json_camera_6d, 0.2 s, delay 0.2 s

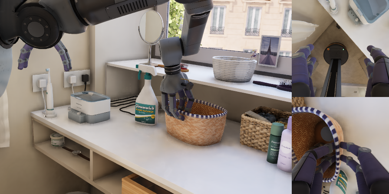R 129 69 1205, 17 90 39, -77 37 -52, 2, tips 22 -15 175, 22 5 175, -22 5 175, -22 -16 176. L -392 -122 1214, -4 97 24, 100 4 2, 151, tips 22 88 176, 22 -88 176, -22 -88 176, -22 88 176. Camera 1313, 4 -97 -24
{"right": {"position": [0.129, 0.069, 1.205], "rotation": [0.611, 0.216, -0.762, -0.773, 0.368, -0.516], "gripper": 0.002, "thumb": [0.022, -0.015, 0.175], "index": [0.022, 0.005, 0.175], "middle": [-0.022, 0.005, 0.175], "ring": [-0.022, -0.016, 0.176]}, "left": {"position": [-0.392, -0.122, 1.214], "rotation": [-0.008, -0.242, 0.970, 0.999, 0.036, 0.017], "gripper": 0.151, "thumb": [0.022, 0.088, 0.176], "index": [0.022, -0.088, 0.176], "middle": [-0.022, -0.088, 0.176], "ring": [-0.022, 0.088, 0.176]}}

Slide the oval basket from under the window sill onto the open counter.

{"right": {"position": [0.074, 0.084, 1.136], "rotation": [0.611, 0.215, -0.762, -0.786, 0.283, -0.550], "gripper": 0.000, "thumb": [0.022, 0.003, 0.167], "index": [0.022, -0.016, 0.161], "middle": [-0.022, -0.016, 0.161], "ring": [-0.022, 0.013, 0.162]}, "left": {"position": [-0.392, -0.122, 1.215], "rotation": [-0.008, -0.244, 0.970, 0.999, 0.036, 0.017], "gripper": 0.151, "thumb": [0.022, 0.088, 0.176], "index": [0.022, -0.088, 0.176], "middle": [-0.022, -0.088, 0.176], "ring": [-0.022, 0.088, 0.176]}}
